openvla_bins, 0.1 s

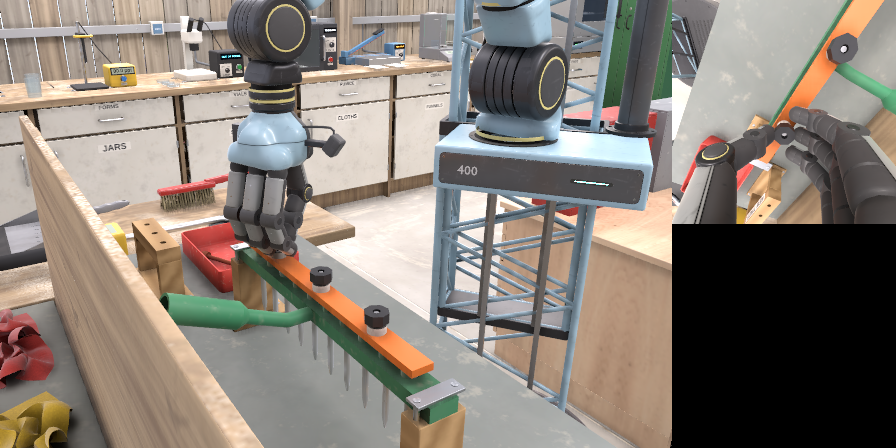R -82 15 843, 1 94 35, -50 31 -81, 22, tips 0 -23 176, 30 15 176, 0 22 178, -30 14 176. Camera 495, -1 -93 -36

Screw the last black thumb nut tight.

128 128 128 128 161 141 12 128 128 128 128 128 128 128 128 128 128 128 128
